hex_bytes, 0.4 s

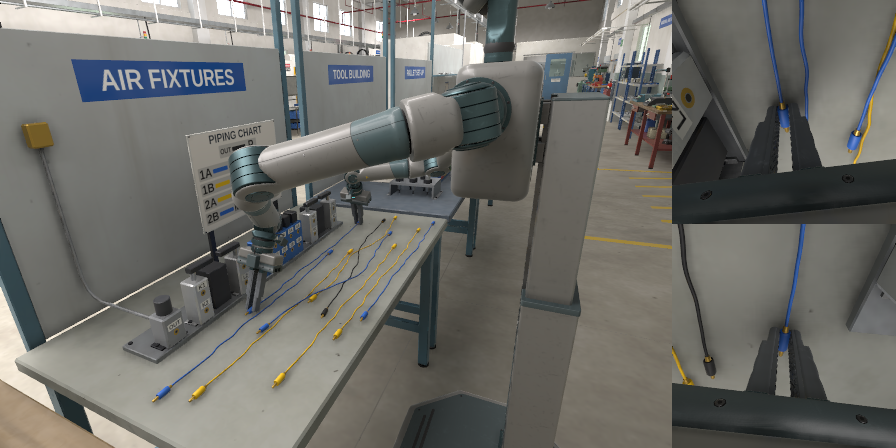R 75 610 1658, 9 94 33, -89 -8 45, 13. L -276 611 977, -22 94 -27, 88 8 -46, 13. Base. Camera 1448, -2 35 94, 100 5 0

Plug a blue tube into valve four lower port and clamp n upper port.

7ED81A6BF7E77F4772FFE82B7E067F82C809888FFF800800800
